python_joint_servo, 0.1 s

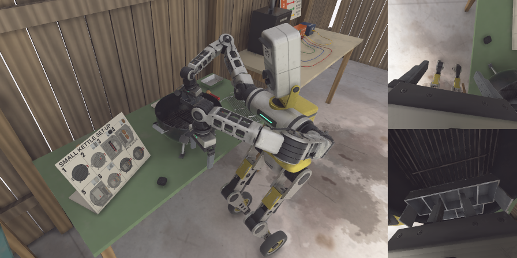R joints 21 124 -25 125 -63 88 2, 228 -422 988, -25 -7 -97, 26 -97 0, 38. L joints 120 13 -99 74 -61 97 -120, 465 33 1092, 0 0 -100, 0 -100 0, 110. Torso joints 359. Base. Camera 816 588 1773, -38 -66 -64, -87 50 0
right.servo_j([0.361, 2.163, -0.429, 2.183, -1.099, 1.529, 0.043])
right.gripper.move(0.038)
left.servo_j([2.098, 0.231, -1.728, 1.285, -1.071, 1.687, -2.098])
left.gripper.move(0.110)
torso.move(0.359)
base.move(0.000, 0.000, 0.000)

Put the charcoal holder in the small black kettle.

right.servo_j([0.330, 2.126, -0.475, 2.199, -1.164, 1.470, 0.067])
right.gripper.move(0.027)
left.servo_j([2.098, 0.231, -1.728, 1.286, -1.072, 1.686, -2.098])
